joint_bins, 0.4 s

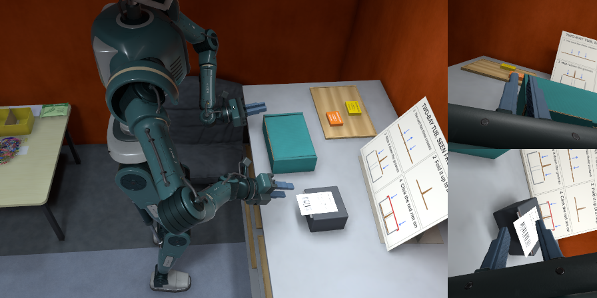R joints 56 71 -110 118 -44 -45 -141, 443 -273 913, 89 21 -42, 44 -6 90, 38. L joints 39 28 -111 95 -61 -101 -58, 423 124 903, 99 8 14, 8 -100 5, 13. Torso joints 489. Base. Camera 202 -1046 1972, 4 67 -74, 100 -6 0

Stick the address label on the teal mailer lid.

118 126 128 124 118 91 117 88 128 128 128 128 128 128 128 31 128 128 128 128
